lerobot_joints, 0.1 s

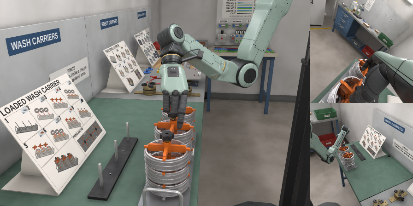R joints -33 18 106 34 -104 -51, 433 374 195, 0 -1 -100, -15 99 -1, 59, tips 21 -1 148, 20 103 150, 8 52 90, -13 49 80. Torso joints 777. Base. Camera 368 1185 543, 16 -92 -35, -99 -16 -2
{"j1.pos": -33.5, "j2.pos": 18.1, "j3.pos": 105.6, "j4.pos": 33.8, "j5.pos": -103.7, "j6.pos": -51.0, "grip.pos": 51, "thumb_x.pos": 21.0, "thumb_y.pos": -0.8, "thumb_z.pos": 148.1, "index_x.pos": 19.5, "index_y.pos": 102.7, "index_z.pos": 150.1, "middle_x.pos": 8.1, "middle_y.pos": 52.2, "middle_z.pos": 89.6, "ring_x.pos": -13.3, "ring_y.pos": 48.6, "ring_z.pos": 79.6, "t1.pos": 776.9, "forward.pos": 0.0, "left.pos": 0.0, "turn_left.pos": 0.0}

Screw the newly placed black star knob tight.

{"j1.pos": -35.0, "j2.pos": 19.0, "j3.pos": 104.1, "j4.pos": 33.3, "j5.pos": -102.3, "j6.pos": -50.2, "grip.pos": 40, "thumb_x.pos": 20.0, "thumb_y.pos": 13.2, "thumb_z.pos": 149.1, "index_x.pos": 19.6, "index_y.pos": 102.5, "index_z.pos": 150.0, "middle_x.pos": 8.1, "middle_y.pos": 52.2, "middle_z.pos": 89.7, "ring_x.pos": -13.4, "ring_y.pos": 48.6, "ring_z.pos": 79.3, "t1.pos": 777.0, "forward.pos": 0.0, "left.pos": 0.0, "turn_left.pos": 0.0}
